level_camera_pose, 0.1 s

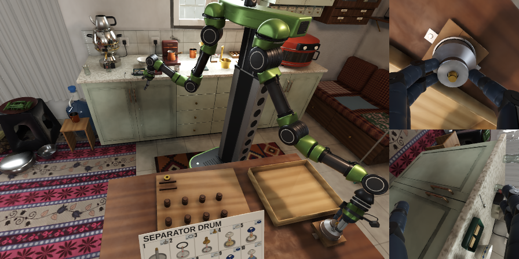R -406 750 1499, -74 62 26, -59 -79 20, 126, tips 0 -75 146, 12 74 147, -12 74 147. L 650 810 393, 0 100 4, -70 3 -71, 40, tips 0 29 145, 12 -29 147, -12 -29 147. Base. Camera 902, 4 64 77, 100 -6 0
R399688625426562526441421520126t500500500i500500500m500500500 L663703348500600504430503429040t500500500i500500500m500500500 B500500500

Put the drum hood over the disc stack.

L658696350501600503430503429051t500505500i500495500m500495500
